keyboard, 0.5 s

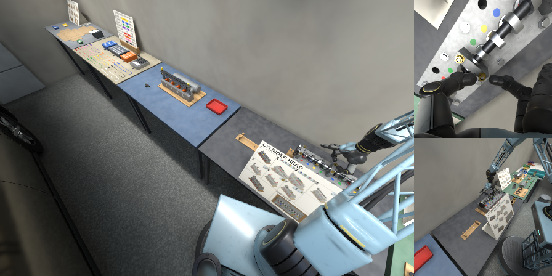R 740 784 366, 0 100 0, 3 0 100, 24, tips 0 -25 158, 30 123 159, 0 22 160, -30 125 157. Base. Camera 938, 0 82 57, 100 0 0

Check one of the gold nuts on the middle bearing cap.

> a1 e16 x1
